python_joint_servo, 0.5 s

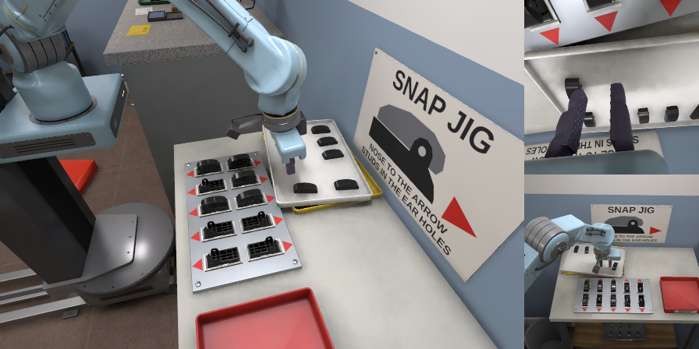R joints 44 54 12 78 -22 51 -44, 577 -374 66, 13 0 -99, 2 100 0, 27. Torso joints 517. Camera 431 -810 442, 16 72 -68, 97 -23 -2
arm.servo_j([0.771, 0.942, 0.218, 1.355, -0.378, 0.882, -0.765])
arm.gripper.move(0.027)
torso.move(0.517)

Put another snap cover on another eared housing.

arm.servo_j([0.564, 1.140, 0.158, 0.874, -0.458, 1.235, -0.764])
